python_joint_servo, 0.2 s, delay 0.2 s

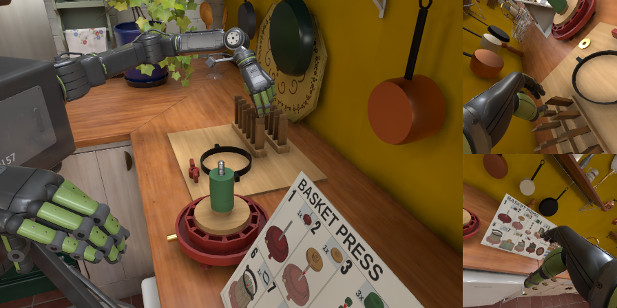R joints 118 76 -88 117 -93 61 -154, 478 -279 1223, 31 11 -94, 89 32 33, 96, tips 15 -12 123, 21 106 124, 4 106 125, -13 107 122, -28 104 102. L joints 101 80 -93 80 116 -63 -62, 502 480 1074, 24 12 -96, -60 80 -5, 21, tips 15 -29 124, 24 -65 125, 6 -65 125, -10 -40 66, -22 -39 60. Torso joints 452. Base. Camera 730 -478 1502, -28 81 -51, 95 32 -1
right.servo_j([2.052, 1.330, -1.529, 2.034, -1.632, 1.068, -2.680])
right.gripper.move(0.096)
right.move_thumb(0.015, -0.012, 0.123)
right.move_index(0.021, 0.106, 0.124)
right.move_middle(0.004, 0.106, 0.125)
right.move_ring(-0.013, 0.107, 0.122)
right.move_little(-0.028, 0.104, 0.102)
left.servo_j([1.756, 1.399, -1.623, 1.404, 2.019, -1.105, -1.085])
left.gripper.move(0.021)
left.move_thumb(0.015, -0.029, 0.124)
left.move_index(0.024, -0.065, 0.125)
left.move_middle(0.006, -0.065, 0.125)
left.move_ring(-0.010, -0.040, 0.066)
left.move_little(-0.022, -0.039, 0.060)
torso.move(0.452)
base.move(0.000, 0.000, 0.000)

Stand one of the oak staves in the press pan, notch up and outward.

left.servo_j([1.660, 1.406, -1.644, 1.426, 2.047, -0.997, -1.137])
left.move_little(-0.021, -0.039, 0.060)
